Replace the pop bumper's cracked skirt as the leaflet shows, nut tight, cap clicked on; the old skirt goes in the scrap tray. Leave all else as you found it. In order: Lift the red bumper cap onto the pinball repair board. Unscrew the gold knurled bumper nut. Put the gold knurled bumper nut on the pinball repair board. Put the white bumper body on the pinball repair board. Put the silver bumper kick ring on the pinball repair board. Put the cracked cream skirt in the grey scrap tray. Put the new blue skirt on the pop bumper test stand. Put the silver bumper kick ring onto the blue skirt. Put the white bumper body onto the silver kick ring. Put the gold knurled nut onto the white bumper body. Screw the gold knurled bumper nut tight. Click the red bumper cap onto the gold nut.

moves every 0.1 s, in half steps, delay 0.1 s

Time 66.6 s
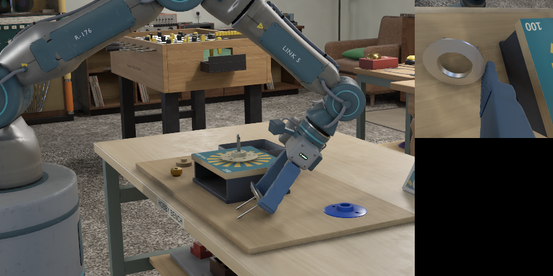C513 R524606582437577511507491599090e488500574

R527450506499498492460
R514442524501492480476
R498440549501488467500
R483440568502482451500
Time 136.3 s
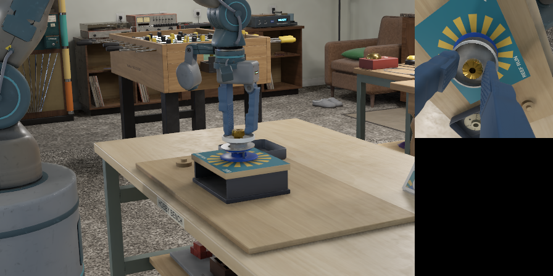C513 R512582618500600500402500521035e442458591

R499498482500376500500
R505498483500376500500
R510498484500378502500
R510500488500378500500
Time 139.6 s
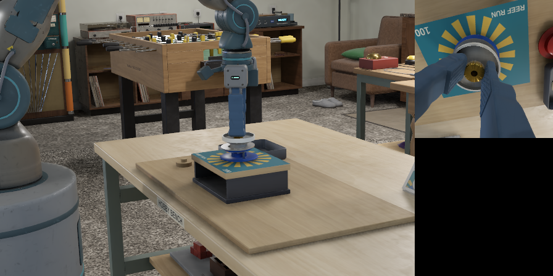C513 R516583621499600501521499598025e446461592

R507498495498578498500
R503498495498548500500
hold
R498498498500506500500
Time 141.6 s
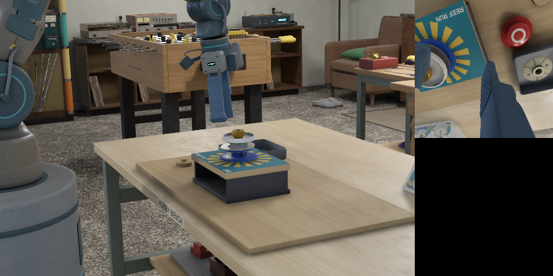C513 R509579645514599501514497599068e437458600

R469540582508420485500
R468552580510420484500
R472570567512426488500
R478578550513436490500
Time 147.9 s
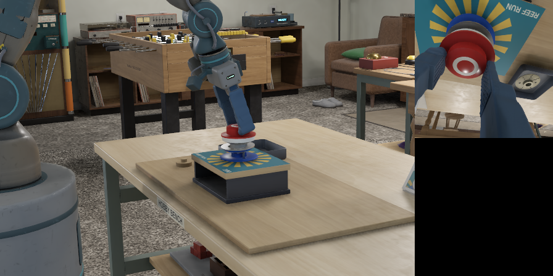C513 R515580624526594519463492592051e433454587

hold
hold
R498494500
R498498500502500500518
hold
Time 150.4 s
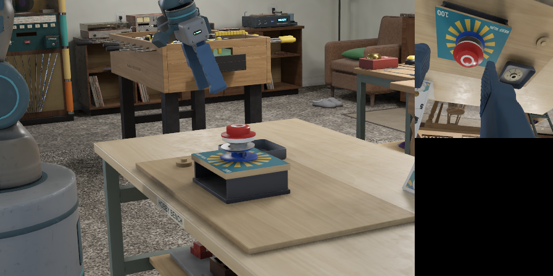C513 R499556617527594520463491592069e405447576

hold
hold
hold
hold
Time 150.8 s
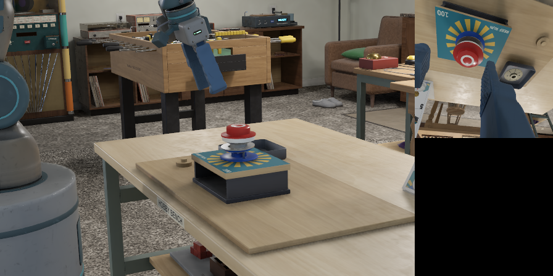C513 R499556617527594520463491592069e405447576

done
